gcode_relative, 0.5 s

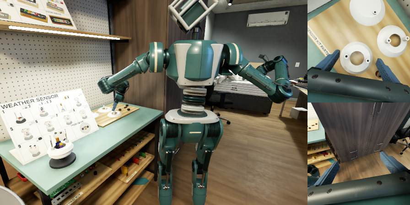R 265 -489 342, 70 48 -53, 66 -72 22, 110. L 332 525 77, -5 43 -90, 99 12 0, 98. Base. Camera -868 270 504, 95 -5 -31, -5 -100 1

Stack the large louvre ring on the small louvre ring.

T2 G91 G1 X-0.3 Y0.4 Z-29.5 A0.0 B0.1 C-0.5 S97.6
